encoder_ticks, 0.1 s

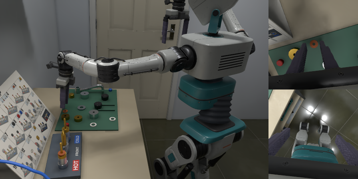R joints 133 6 -86 90 -47 98 -92, 302 40 362, 0 0 -100, 0 -100 0, 128. L joints 24 87 -28 76 83 -81 44, 380 660 56, 6 10 -99, 83 -56 0, 36. Torso joints 331. Base. Camera -692 910 685, 76 -48 -45, -51 -86 6
3557,2120,1074,3069,1509,3158,1003,128,2323,3035,1726,2912,2995,1130,2552,36,331,0,0,2048

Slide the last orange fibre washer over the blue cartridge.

3556,2119,1074,3068,1510,3158,1003,128,2322,3037,1725,2915,2995,1135,2553,36,331,0,0,2048
